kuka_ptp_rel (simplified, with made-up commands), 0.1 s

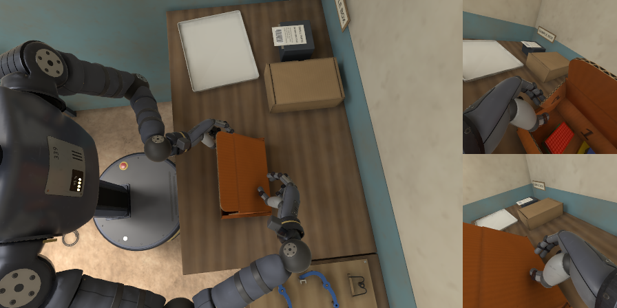R joints 57 28 -46 69 102 -72 -3, 590 -69 131, -48 54 -69, 75 67 0, 31, tips 15 24 124, 24 70 125, 6 70 125, -10 41 66, -21 39 59. L joints 22 19 -57 126 -33 -103 132, 496 83 99, 75 -32 -57, -40 -92 0, 23, tips 15 -28 124, 24 -66 125, 7 -66 125, -10 -41 65, -22 -40 58. Torso joints 674. Base. Camera 474 -149 902, 3 23 -97, 99 -12 0

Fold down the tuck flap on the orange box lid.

R: PTP_REL {A1 -0.04, A2 0.05, A3 0.01, A4 0.10, A5 0.00, A6 0.03, A7 0.03}
R: GRIP(30.9)
L: PTP_REL {A1 -1.47, A2 -1.21, A3 0.54, A4 1.10, A5 -1.78, A6 -0.64, A7 -2.62}
L: GRIP(23.0)
L: SET_ring({ring_x 0.0, ring_y 1.0, ring_z 0.2})
